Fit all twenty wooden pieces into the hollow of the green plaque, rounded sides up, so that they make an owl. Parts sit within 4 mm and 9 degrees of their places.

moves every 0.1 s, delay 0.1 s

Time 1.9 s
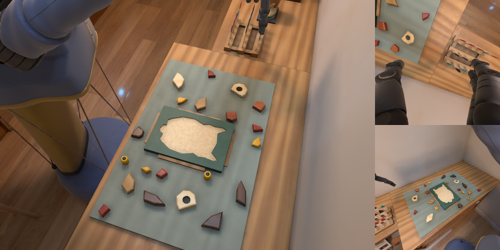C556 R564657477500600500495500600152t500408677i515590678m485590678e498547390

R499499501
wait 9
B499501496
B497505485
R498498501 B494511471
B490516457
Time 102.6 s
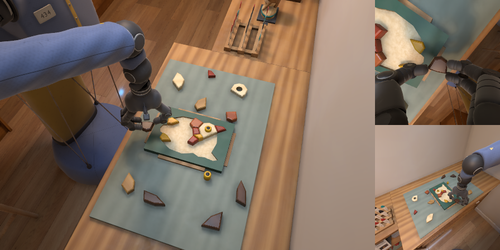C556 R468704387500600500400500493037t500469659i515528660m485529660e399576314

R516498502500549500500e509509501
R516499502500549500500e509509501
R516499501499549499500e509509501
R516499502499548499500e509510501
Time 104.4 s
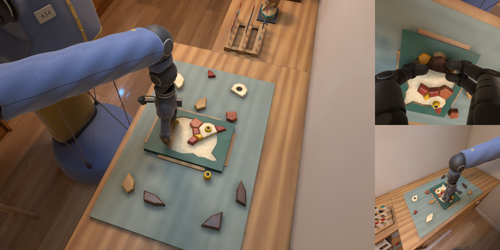C556 R485708387501600500507500600037t500469659i515528660m485529660e411587317

R499504502
R500505502
R500505501
R499504501
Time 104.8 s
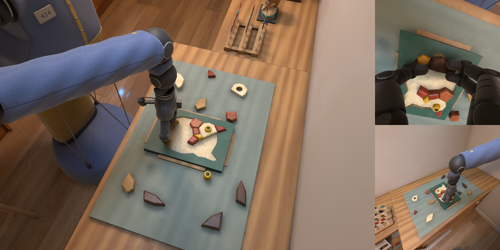C556 R484710388500600500508500600037t500469659i515528660m485529660e411588316

R498502502
R497500502
R497499502
hold
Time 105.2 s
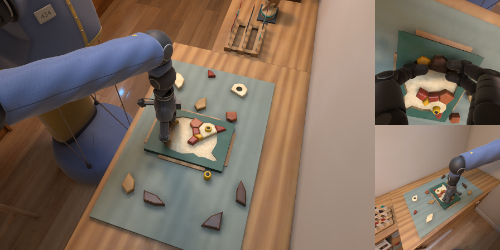C556 R484712388501600500508500600037t500469659i515528660m485529660e411589316

hold
Rt500506498
Rt500503499i500498499m500498499
Rt500499500i500501500m500501500
Rt500498500i500502500m500502500
Rt500497500i500503500m500503500
Rt500498500m500502500
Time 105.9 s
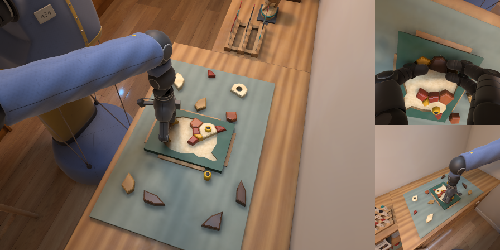C556 R483712388501600500508500600038t500469659i515529660m485529660e411589316

hold
R500497501
R500495501499500501500t500501500
R499492500499498501500
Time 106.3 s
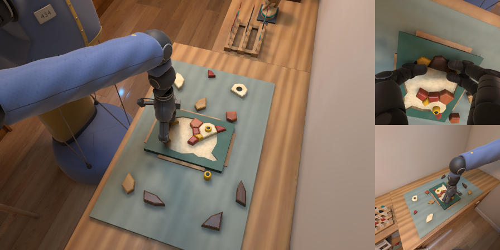C556 R483711388500600500508500600042t500467659i515531660m485531660e411589316

R498489499500495500500e494493499
R495489493500489500500e487492494
R490491486500481500500e483494492
R486494479500471500500e476496488
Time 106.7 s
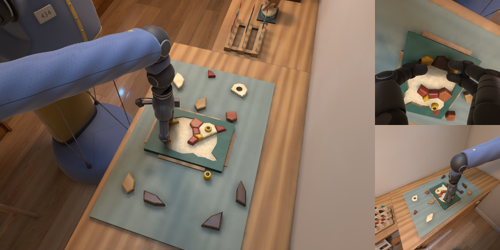C556 R482708385500600500496500600041t500468659i515531660m485531660e409586316

R483497473500462500500e471496486
R481498469500458500500e468497485
R482498469500457500500e468497486
R482499469500457500500e468499487
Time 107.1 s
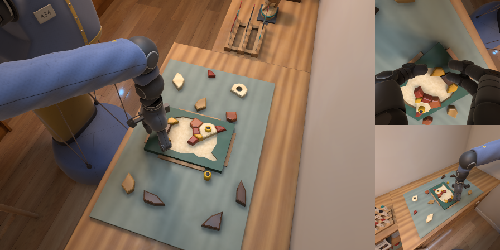C556 R475707373500600500445500584041t500468659i515531660m485531660e397584311

R481499470500458500500e469501488
R481498470500458500500e468500488
R481498470499457500500e469500489
R482499470499457500500e470501490
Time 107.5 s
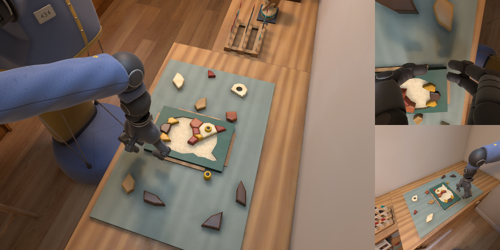C556 R467707360500600501407500536041t500468659i515531660m485531660e384583305

R482499470499458500500e470501491
R482500470500458500500e469502491
R481502470500459500500e470504492
R483504473500463500500e474505493
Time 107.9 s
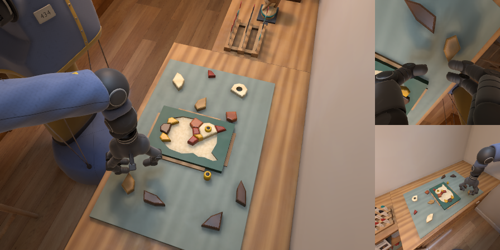C556 R460707347500600501403500476041t500468659i515531660m485531660e371583302

R486505478499468500500
R490504485499477500500
R494503491499486500500
R497501497499493500500
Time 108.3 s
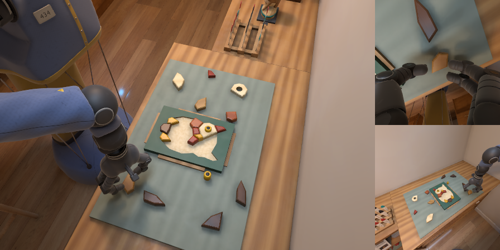C556 R455710338500600500420500440041t500468659i515531660m485531660e362584299

R499499500
hold
hold
R500500500t500499500i500501500m500501500
R501502499500501500500
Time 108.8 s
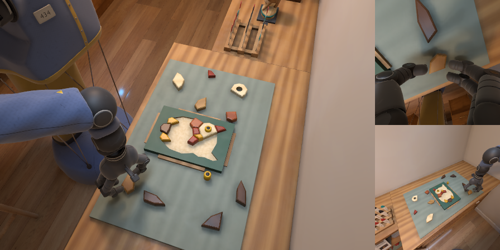C556 R454710337500600500423500437041t500468659i515531660m485531660e361584299

R501505499
R501507500
R500508500500500500500
R500507501
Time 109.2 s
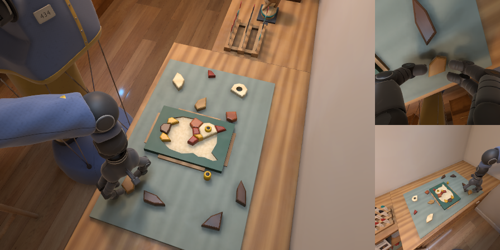C556 R455713336500600500422500437043t500467659i515532660m485532660e362586299

R500505502
R500502502
hold
R499499501
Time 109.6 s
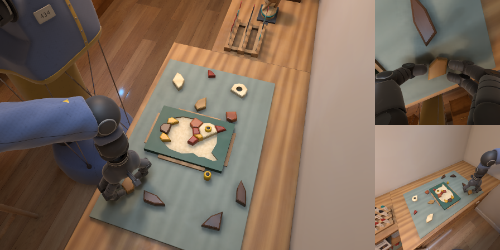C556 R455715336500600500422500437043t500467659i515532660m485532660e362587299

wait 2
Rt500505500i500496500m500495500
Rt500506500i500495500
Ri500495500m500495500
Rt500499500i500499500m500499500
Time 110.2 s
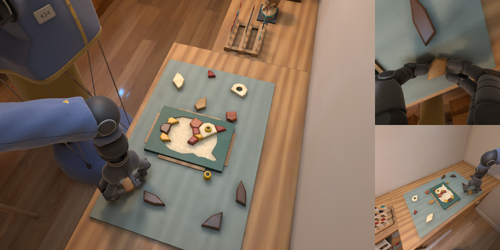C556 R455715336500600500422500437035t500471659i515529660m485528660e362587298

Rt500502498i500498499m500497498
Rt500507496i500494497m500493497
Rt500511495i500491496m500490496
R500497501
R500494501i500491497
R500492502i500492497m500491497
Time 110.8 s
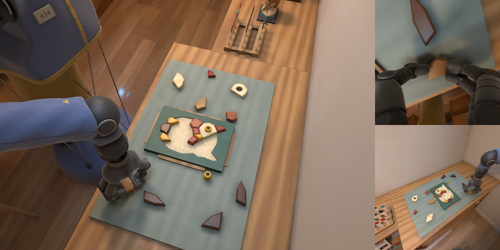C556 R455715336500600500422500437034t500471659i515527660m485527660e362587298

R499491502t500509495
Rt500509496i500493498m500492498
Rt500508496i500494498
R500498501m500493497
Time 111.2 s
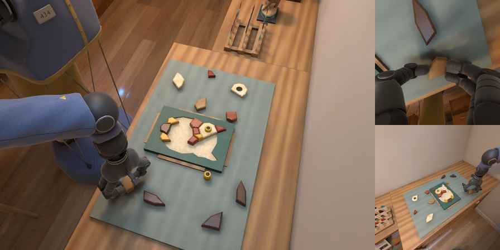C556 R455713336500600500422500437034t500471659i515527660m485527660e361586299

hold
Rt500507497i500495498m500494497
hold
R500496501e500498501
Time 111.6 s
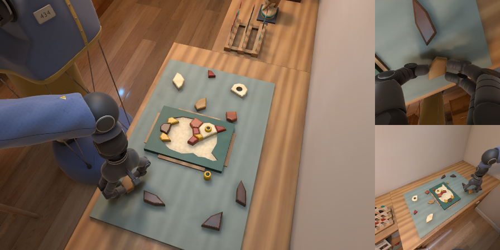C556 R455712336500600500422500437034t500471659i515527660m485527660e361586299

R500492501e498496501
R500487502500501500500e497495501
R501482504500504500500t500506497
R504482507500510500500
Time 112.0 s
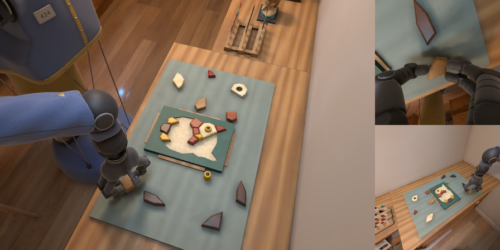C556 R455710336500600500422500437034t500471659i515527660m485527660e361584299

R509484512500518500500
R513489518500527501500
R518494523500536501500e525497506
R520498527500542500500e527500506
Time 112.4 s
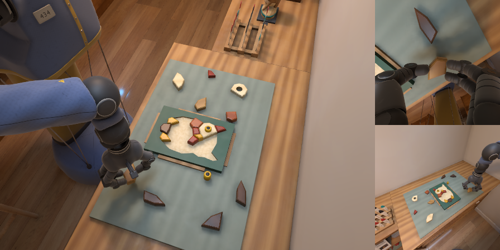C556 R458704341500600500409500459034t500471659i515527660m485527660e364582301

R520499528499544500500e528502506
R519499528499544500500e528504506
R520498527500544500500e527504506
R520498527500545500500e527505506
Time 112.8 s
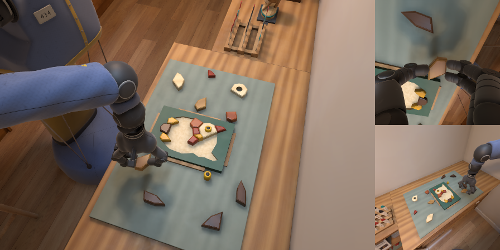C556 R467704351500600500402500519034t500471659i515527660m485527660e377581304

R520499527500544500500e527505507
R520499528500544500500e528506508
R521498528500545500500e528506509
R521498528500544499500e527507509
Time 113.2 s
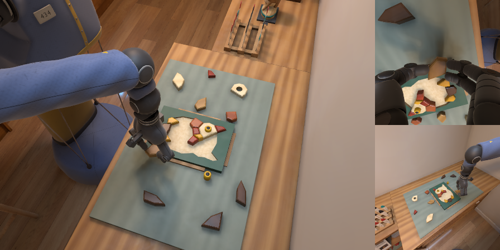C556 R475704362499600500433500574034t500471659i515527660m485527660e389582308

R520500527499544499500e527510509
R520502527500545500500e528510510
R519504526500541500500e526510510
R516505522500534500500e522510508
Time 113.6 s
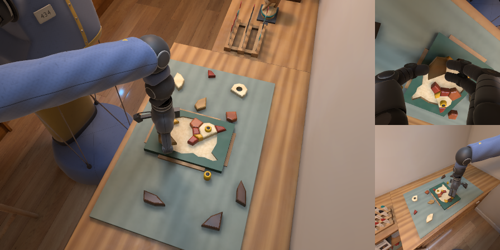C556 R484704374500600500491500600034t500471659i515527660m485527660e402585312

R510505516500525500500e515507506
R506503510500516499500e508499505
R502502505500508499500e503498503
R501500503
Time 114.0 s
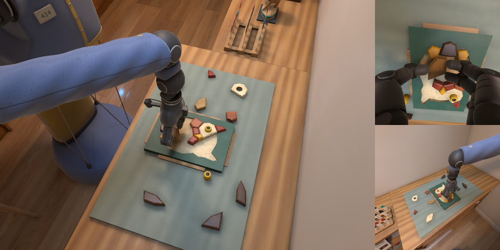C556 R489707380499600500530500595034t500471659i515527660m485527660e409586316

hold
hold
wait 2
R500500501
R500502501
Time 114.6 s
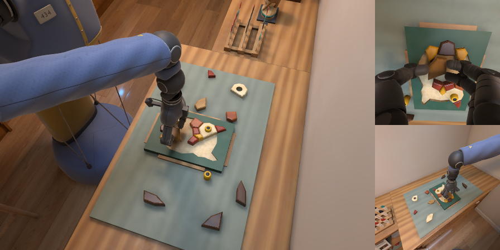C556 R490707381500600500532500595034t500471659i515527660m485527660e410586317

R499504501
R499505502
R499505502
R500505501
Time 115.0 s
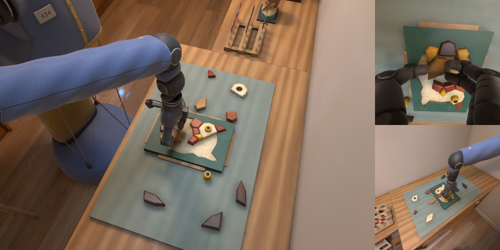C556 R490709381500600500532500595034t500471659i515527660m485527660e410587316

R500504501
R500502501
R499500502
hold
